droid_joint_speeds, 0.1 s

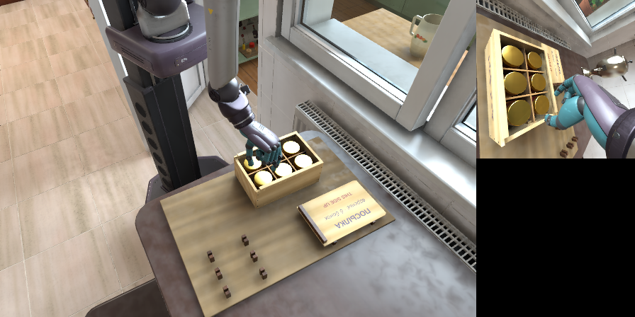R joints 8 53 -4 128 -19 -42 -21, 451 -47 140, 12 -25 -96, 90 43 0, 31, tips 15 15 125, 15 78 126, 6 44 72, -10 40 62, -22 39 57. Torso joints 819. Base. Camera 792 -482 817, -46 46 -76, 74 68 -4

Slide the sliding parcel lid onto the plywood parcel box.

[-0.01, -0.01, 0.00, 0.01, 0.01, 0.00, 0.00, 0.68, 0.000, 0.000, 0.000, 0.000, 0.000, 0.000, 0.000, 0.000, 0.000, 0.001, 0.000, 0.013, 0.000, 0.000, 0.000, 0.001, 0.000, 0.000, 0.00]
